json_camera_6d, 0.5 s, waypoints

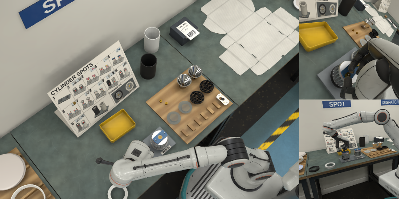R -69 272 1515, -4 44 90, 44 -80 41, 7, tips 24 46 154, 25 87 157, 9 61 105, -14 58 93, -30 56 83. Base. Camera 1566, 4 -45 -89
{"arm": {"position": [-0.069, 0.272, 1.515], "rotation": [-0.896, -0.411, 0.169, 0.443, -0.796, 0.413], "gripper": 0.007, "thumb": [0.024, 0.046, 0.154], "index": [0.025, 0.087, 0.157], "middle": [0.009, 0.061, 0.105], "ring": [-0.014, 0.058, 0.093], "little": [-0.030, 0.056, 0.083]}, "base": [0.000, 0.000, 0.000]}

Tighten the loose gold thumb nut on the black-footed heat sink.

{"arm": {"position": [-0.069, 0.269, 1.514], "rotation": [-0.965, 0.214, -0.150, -0.258, -0.868, 0.425], "gripper": 0.007, "thumb": [0.025, 0.046, 0.154], "index": [0.025, 0.087, 0.157], "middle": [0.009, 0.061, 0.105], "ring": [-0.014, 0.058, 0.093], "little": [-0.030, 0.055, 0.084]}, "base": [0.000, 0.000, 0.000]}
